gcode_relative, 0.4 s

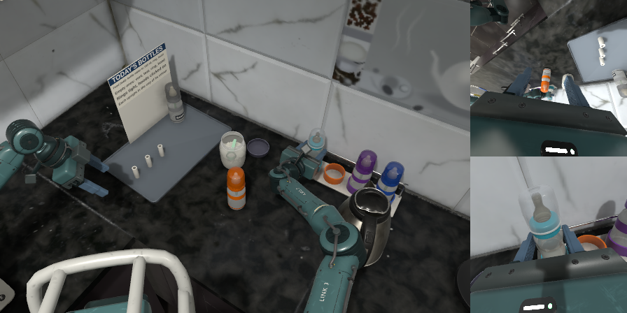R 755 -340 94, 80 -55 -24, -57 -82 0, 52. L 495 221 253, 12 -49 -86, 97 24 1, 66. Base. Camera -40 -153 998, 64 5 -77, 5 -100 -2

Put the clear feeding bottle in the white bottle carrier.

T1 G91 G1 X-3.2 Y-2.1 Z4.0 A0.0 B0.0 C0.0 S44.1
